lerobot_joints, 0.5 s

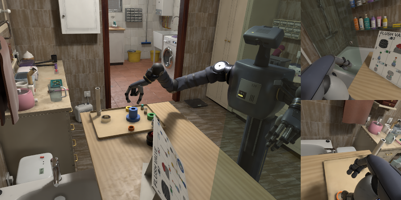R joints 51 45 -24 100 29 -99 76, 627 -372 191, 30 21 -93, 61 -79 2, 38, tips 15 20 124, 23 73 125, 6 73 125, -10 41 66, -21 39 59. L joints 85 80 -62 124 60 -73 82, 530 341 293, 40 -26 -88, -83 -51 -23, 92, tips 15 7 124, 23 -100 126, 6 -100 125, -10 -40 66, -21 -40 60. Torso joints 672. Base. Camera 1275 635 727, -55 -73 -40, -81 59 4
{"right_j1.pos": 51.0, "right_j2.pos": 45.2, "right_j3.pos": -24.2, "right_j4.pos": 100.5, "right_j5.pos": 28.8, "right_j6.pos": -98.6, "right_j7.pos": 75.9, "right_grip.pos": 40, "right_thumb_x.pos": 15.0, "right_thumb_y.pos": 20.2, "right_thumb_z.pos": 124.0, "right_index_x.pos": 23.5, "right_index_y.pos": 73.4, "right_index_z.pos": 125.2, "right_middle_x.pos": 6.3, "right_middle_y.pos": 73.1, "right_middle_z.pos": 125.2, "right_ring_x.pos": -10.0, "right_ring_y.pos": 40.6, "right_ring_z.pos": 66.0, "right_little_x.pos": -21.4, "right_little_y.pos": 38.8, "right_little_z.pos": 59.4, "left_j1.pos": 85.4, "left_j2.pos": 80.5, "left_j3.pos": -62.2, "left_j4.pos": 124.5, "left_j5.pos": 59.7, "left_j6.pos": -73.4, "left_j7.pos": 82.0, "left_grip.pos": 96, "left_thumb_x.pos": 14.9, "left_thumb_y.pos": 6.6, "left_thumb_z.pos": 124.3, "left_index_x.pos": 23.5, "left_index_y.pos": -100.1, "left_index_z.pos": 125.6, "left_middle_x.pos": 5.8, "left_middle_y.pos": -100.2, "left_middle_z.pos": 125.3, "left_ring_x.pos": -9.8, "left_ring_y.pos": -40.2, "left_ring_z.pos": 65.9, "left_little_x.pos": -21.0, "left_little_y.pos": -39.5, "left_little_z.pos": 59.5, "t1.pos": 672.3, "forward.pos": 0.0, "left.pos": 0.0, "turn_left.pos": 0.0}

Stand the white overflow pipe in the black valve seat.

{"right_j1.pos": 57.7, "right_j2.pos": 47.7, "right_j3.pos": -21.4, "right_j4.pos": 83.4, "right_j5.pos": 26.6, "right_j6.pos": -94.5, "right_j7.pos": 70.5, "right_grip.pos": 40, "right_thumb_x.pos": 15.1, "right_thumb_y.pos": 20.0, "right_thumb_z.pos": 124.0, "right_index_x.pos": 23.7, "right_index_y.pos": 72.9, "right_index_z.pos": 125.4, "right_middle_x.pos": 6.3, "right_middle_y.pos": 73.3, "right_middle_z.pos": 125.2, "right_ring_x.pos": -10.1, "right_ring_y.pos": 40.5, "right_ring_z.pos": 66.4, "right_little_x.pos": -21.2, "right_little_y.pos": 38.8, "right_little_z.pos": 59.5, "left_j1.pos": 85.4, "left_j2.pos": 80.5, "left_j3.pos": -62.2, "left_j4.pos": 124.5, "left_j5.pos": 59.7, "left_j6.pos": -73.4, "left_j7.pos": 82.1, "left_grip.pos": 96, "left_thumb_x.pos": 14.9, "left_thumb_y.pos": 6.9, "left_thumb_z.pos": 124.4, "left_index_x.pos": 23.2, "left_index_y.pos": -100.6, "left_index_z.pos": 125.6, "left_middle_x.pos": 5.7, "left_middle_y.pos": -100.3, "left_middle_z.pos": 125.3, "left_ring_x.pos": -9.8, "left_ring_y.pos": -40.1, "left_ring_z.pos": 65.8, "left_little_x.pos": -21.2, "left_little_y.pos": -39.6, "left_little_z.pos": 59.3, "t1.pos": 672.4, "forward.pos": 0.0, "left.pos": 0.0, "turn_left.pos": 0.0}
